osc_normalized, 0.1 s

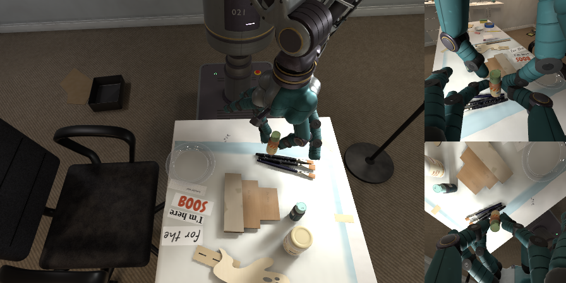R 744 74 170, -1 1 -100, -71 -71 0, 35, tips 0 -34 232, 37 164 206, 0 30 234, -37 164 206. L 734 80 128, 79 -35 -50, -41 -91 0, 26, tips 0 29 231, 37 -124 232, 0 -25 233, -37 -124 232. Camera 1168 -69 808, -53 -6 -84, -2 100 -6

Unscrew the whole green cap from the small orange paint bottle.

[-0.003, 0.002, -0.003, 0.000, 0.000, 0.000, 0.79, 0.000, 0.035, 0.000, 0.000, 0.000, 0.000, 0.000, -0.034, 0.000, 0.000, 0.000, 0.000, 0.000, 0.000, 0.000, 0.000, 0.000, 0.000, 0.88, 0.000, 0.000, 0.000, 0.000, 0.000, 0.000, 0.000, 0.000, 0.000, 0.000, 0.000, 0.000]
